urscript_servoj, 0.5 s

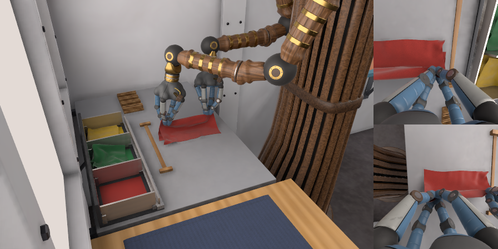R joints -1 -30 -1 120 20 -79 44, 359 -130 72, 18 36 -92, 72 -68 -12, 0, tips 0 -12 180, 11 -3 180, 0 7 183, -13 2 180. L joints -18 17 -33 79 -2 -89 -84, 552 -128 69, 20 7 -98, 68 71 19, 2, tips 0 9 181, 10 0 184, -3 -13 181, -14 -4 181. Torso joints 605. Base. Camera 867 998 794, -29 -79 -54, -94 35 -2
servoj([-0.0234, -0.5208, -0.0151, 2.0907, 0.3567, -1.3705, 0.7758]) # right
rq_move(255) # right
set_thumb([0.000, -0.012, 0.180]) # right
set_index([0.011, -0.003, 0.180]) # right
set_middle([0.000, 0.007, 0.183]) # right
set_ring([-0.013, 0.002, 0.180]) # right
servoj([-0.3153, 0.2952, -0.5823, 1.3783, -0.0401, -1.5575, -1.4666]) # left
rq_move(252) # left
set_thumb([0.000, 0.009, 0.181]) # left
set_index([0.010, 0.000, 0.184]) # left
set_middle([-0.003, -0.013, 0.181]) # left
set_ring([-0.014, -0.004, 0.181]) # left
set_torso([0.605])
set_base([0.000, 0.000, 0.0000])

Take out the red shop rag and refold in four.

servoj([0.0032, -0.4660, 0.1788, 1.9309, 0.5546, -1.4124, 0.5478]) # right
set_thumb([0.000, 0.000, 0.174]) # right
set_index([-0.004, 0.000, 0.171]) # right
set_middle([0.000, -0.011, 0.172]) # right
set_ring([0.002, 0.000, 0.171]) # right
servoj([-0.5815, 0.5814, -0.5931, 0.8479, 0.0814, -1.4814, -1.2927]) # left
rq_move(255) # left
set_thumb([0.000, -0.009, 0.171]) # left
set_index([-0.018, 0.000, 0.169]) # left
set_middle([0.000, 0.009, 0.168]) # left
set_ring([0.009, 0.000, 0.168]) # left
set_base([0.000, 0.000, -0.0004])
